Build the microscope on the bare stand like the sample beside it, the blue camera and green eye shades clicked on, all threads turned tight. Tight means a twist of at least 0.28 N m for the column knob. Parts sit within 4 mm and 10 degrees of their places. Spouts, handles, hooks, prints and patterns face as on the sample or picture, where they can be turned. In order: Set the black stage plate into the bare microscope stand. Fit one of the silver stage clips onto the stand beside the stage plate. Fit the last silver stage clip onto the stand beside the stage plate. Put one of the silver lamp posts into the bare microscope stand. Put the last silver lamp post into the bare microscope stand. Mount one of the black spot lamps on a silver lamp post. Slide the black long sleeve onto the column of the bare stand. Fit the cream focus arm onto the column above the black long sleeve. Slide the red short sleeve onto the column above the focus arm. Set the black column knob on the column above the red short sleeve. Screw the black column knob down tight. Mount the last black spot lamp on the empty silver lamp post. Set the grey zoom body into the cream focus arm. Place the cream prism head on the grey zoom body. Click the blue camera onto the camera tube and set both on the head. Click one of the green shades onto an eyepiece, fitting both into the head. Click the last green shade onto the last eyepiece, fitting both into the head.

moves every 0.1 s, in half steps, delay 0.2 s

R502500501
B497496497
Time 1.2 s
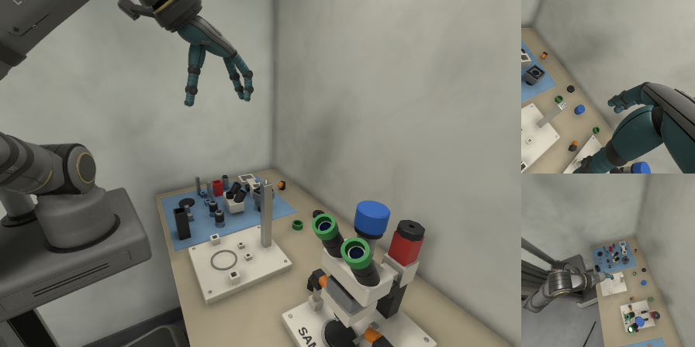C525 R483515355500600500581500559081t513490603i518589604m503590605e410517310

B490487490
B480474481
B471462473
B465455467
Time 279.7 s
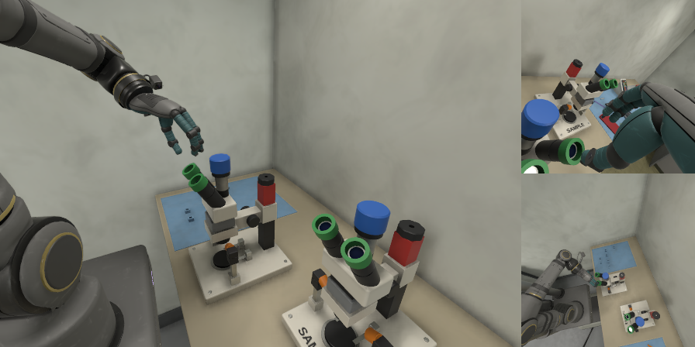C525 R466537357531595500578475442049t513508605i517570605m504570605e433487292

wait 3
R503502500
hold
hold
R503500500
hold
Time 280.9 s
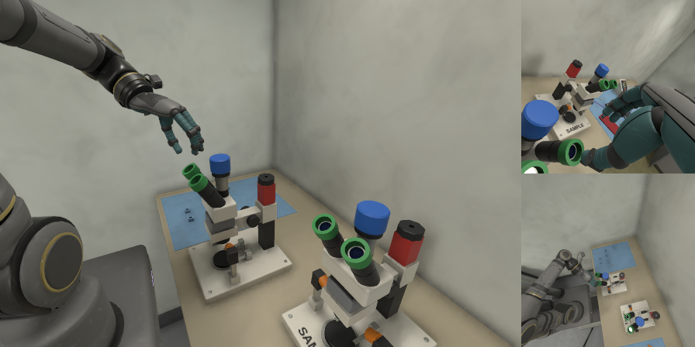C525 R466537357531595500578475442049t513508605i517570605m504570605e433487292

hold
hold
hold
hold
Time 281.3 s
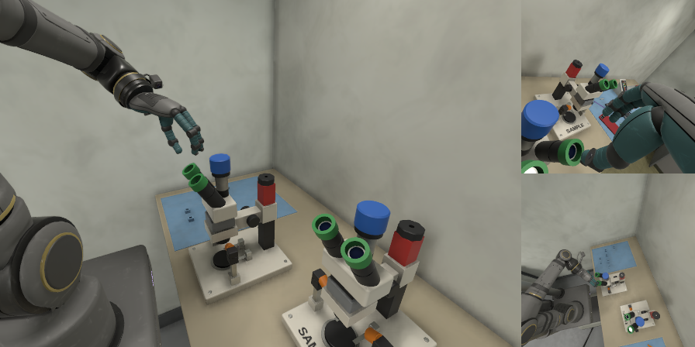C525 R466537357531595500578475442049t513508605i517570605m504570605e433487292

done
